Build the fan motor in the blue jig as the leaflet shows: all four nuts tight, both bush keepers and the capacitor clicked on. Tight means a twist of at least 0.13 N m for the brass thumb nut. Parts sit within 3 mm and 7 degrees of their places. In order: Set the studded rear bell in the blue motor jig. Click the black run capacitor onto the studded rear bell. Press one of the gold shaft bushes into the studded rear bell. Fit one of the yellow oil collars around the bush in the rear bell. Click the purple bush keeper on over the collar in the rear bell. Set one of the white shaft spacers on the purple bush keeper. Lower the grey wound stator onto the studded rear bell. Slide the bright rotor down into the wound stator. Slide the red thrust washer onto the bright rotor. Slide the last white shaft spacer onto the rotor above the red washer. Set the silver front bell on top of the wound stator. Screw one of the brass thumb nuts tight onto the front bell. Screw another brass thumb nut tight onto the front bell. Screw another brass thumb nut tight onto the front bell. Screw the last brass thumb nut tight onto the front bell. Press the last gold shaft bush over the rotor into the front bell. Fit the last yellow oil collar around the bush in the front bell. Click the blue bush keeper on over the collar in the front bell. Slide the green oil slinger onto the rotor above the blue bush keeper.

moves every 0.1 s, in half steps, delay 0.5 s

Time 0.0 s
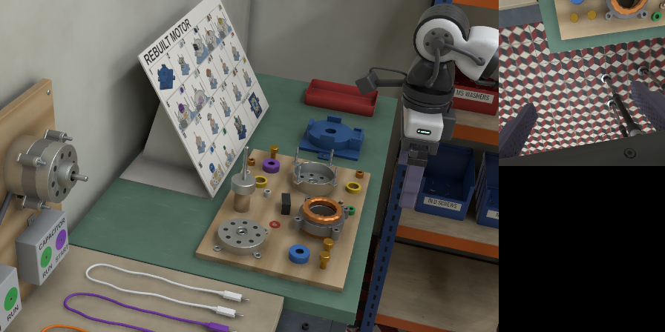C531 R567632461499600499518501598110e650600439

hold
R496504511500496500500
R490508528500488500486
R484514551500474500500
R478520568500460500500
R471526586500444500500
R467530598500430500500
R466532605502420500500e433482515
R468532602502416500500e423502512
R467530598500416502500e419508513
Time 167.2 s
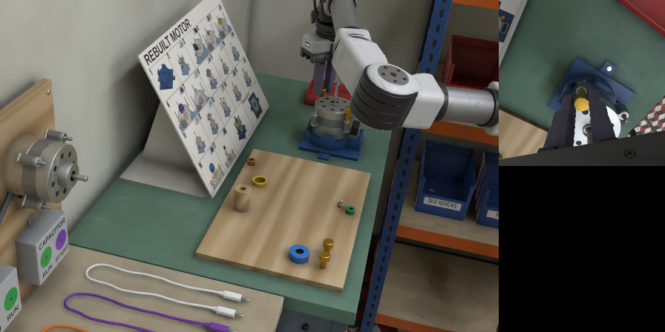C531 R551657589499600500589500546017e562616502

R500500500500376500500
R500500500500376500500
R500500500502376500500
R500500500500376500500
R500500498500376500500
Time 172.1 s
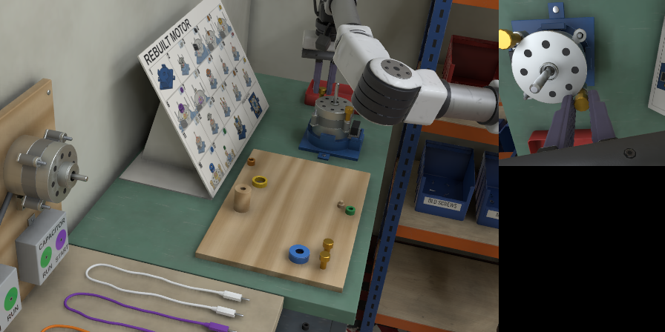C531 R551657589499600500401499514017e563613502

R501500504502604500500e498510500
R500500502502620500500e502490500
R500500502500624500500
R500500502500626500500
R500500502500624500500e498508502
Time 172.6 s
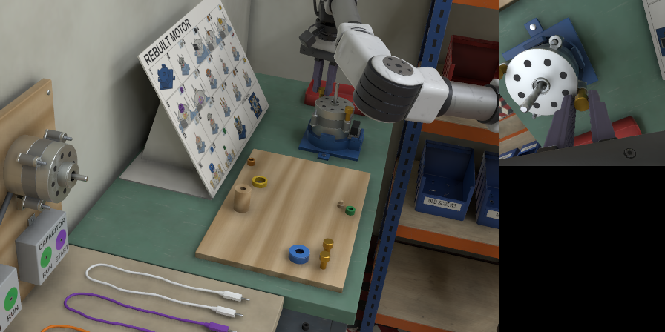C531 R551657589499600500414500551017e563613501

R500500502500624500500e502490500
R500500502500624500500
R500500502500624500500
R500500502500608500510
R500500502500526500507
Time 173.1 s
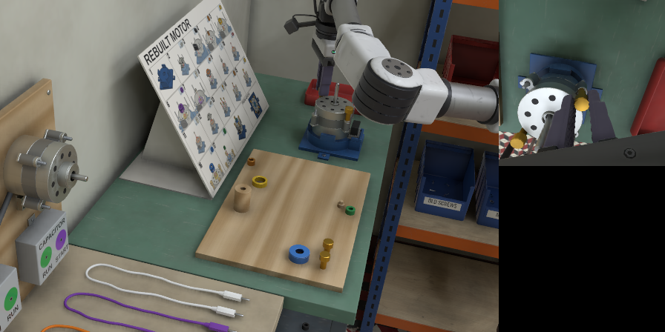C531 R551657589499600500498500600017e563614501

R500500502500436500500
R500500500500386500500
R498500498500376500500
R500500500500376500500
R500500500500376500500
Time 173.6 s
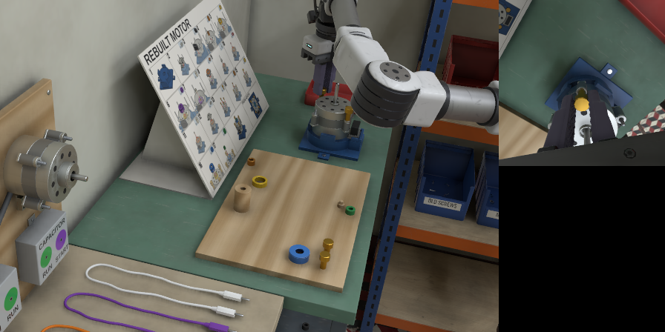C531 R551657589499600500586501551017e563615502

R500500500500376500500
R500500498502376500500
R500500498502376500500
R500500500500378500500
R500498502500378500500
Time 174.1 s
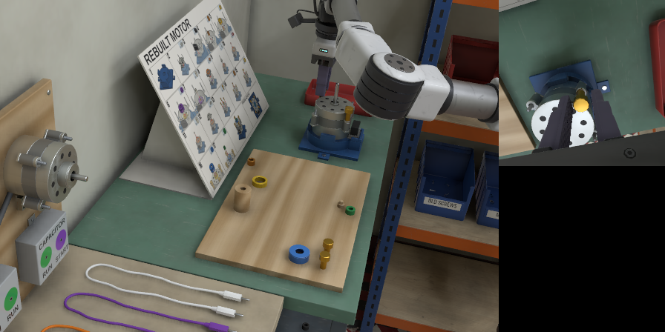C531 R551657590499600500520500598024e564610501

R500500500500376500500
R500500500500376500500e506484499
R500500500500376500500e502494500
R500500500500376500500
R500500500500376500500e500502498
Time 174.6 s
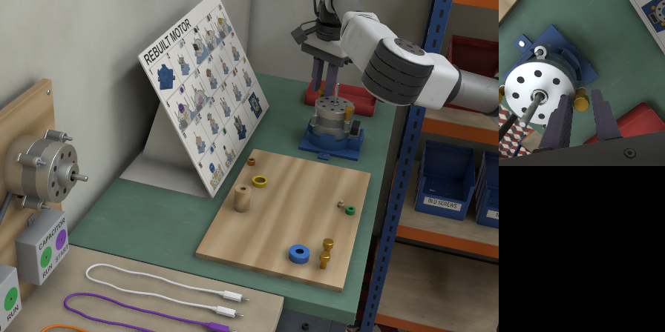C531 R551657590499600500422499562024e566603501

R500498500500378500500
R498500500500378500500e498508498
R498498500500376500500e499504496
R500500500500376500500
R500500500500376500500e500500500
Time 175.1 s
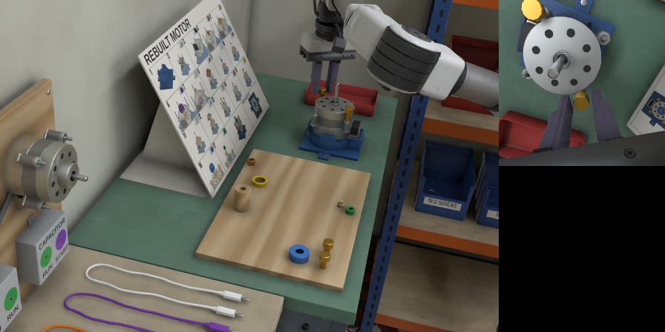C531 R551657590500600500409500459024e567598501

R500500500500376500500e500502498
R500502500500376500500e498504500
R500500500498376500500e498502502
R502500500500376500500
R500500500500384500485
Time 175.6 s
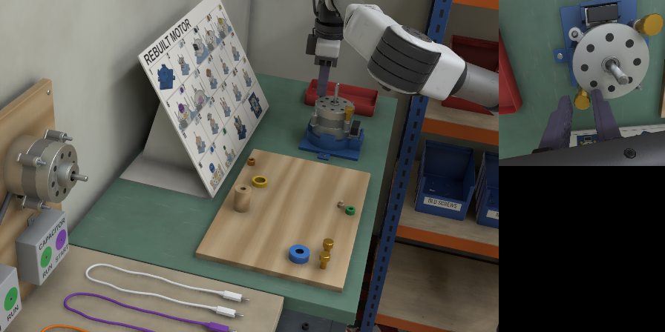C531 R551657590500600500495500400024e567598501

R500498498500426500500
R500500500500470500500
hold
hold
hold
